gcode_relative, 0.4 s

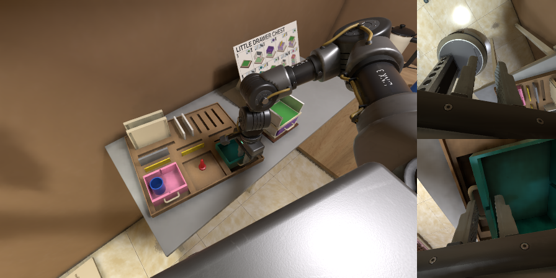R 400 -305 45, 0 0 -100, 100 6 0, 24. L 399 384 348, 0 0 -100, 87 -50 0, 26. Base. Camera 118 -32 639, 55 -26 -79, -42 -91 0

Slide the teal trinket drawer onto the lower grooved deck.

T1 G91 G1 X-0.1 Y-0.1 Z-0.6 A0.0 B0.0 C0.0 S0.0
